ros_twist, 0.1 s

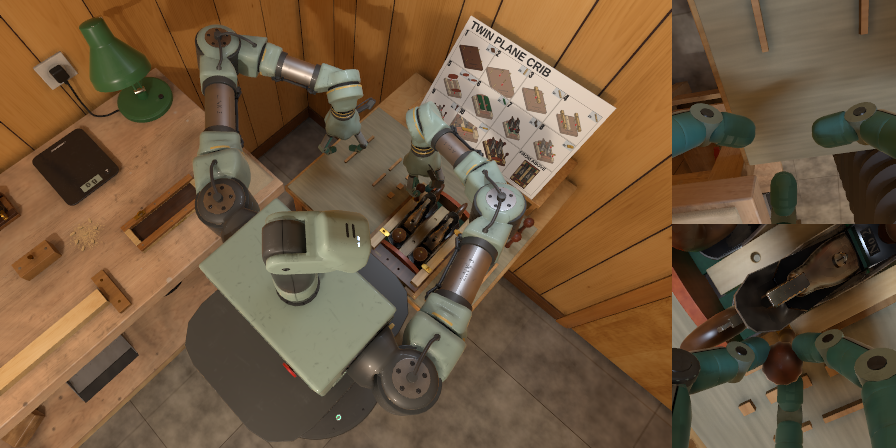R 498 57 114, -6 -22 -97, -52 84 -16, 20, tips 0 -19 145, 16 5 146, -12 12 145. L 427 287 150, 0 0 -100, 34 -94 0, 40, tips 0 28 133, 24 -14 132, -24 -14 133. Base. Camera -53 -159 1153, 28 27 -92, 70 -72 0

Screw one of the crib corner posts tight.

right_twist: {linear: {x: -0.005, y: -0.002, z: -0.001}, angular: {x: 0.00, y: 0.00, z: 0.00}}
right_gripper: {position: 0.005}
right_thumb: {thumb_x: 0.010, thumb_y: -0.001, thumb_z: 0.006}
right_index: {index_x: 0.000, index_y: 0.000, index_z: 0.000}
right_middle: {middle_x: 0.000, middle_y: 0.000, middle_z: 0.000}
left_twist: {linear: {x: 0.000, y: 0.000, z: 0.000}, angular: {x: 0.00, y: 0.00, z: 0.00}}
left_gripper: {position: 0.040}
left_thumb: {thumb_x: 0.000, thumb_y: 0.000, thumb_z: 0.000}
left_index: {index_x: 0.000, index_y: 0.000, index_z: 0.000}
left_middle: {middle_x: 0.000, middle_y: 0.000, middle_z: 0.000}
cmd_vel: {linear: {x: 0.000, y: 0.000}, angular: {z: 0.00}}
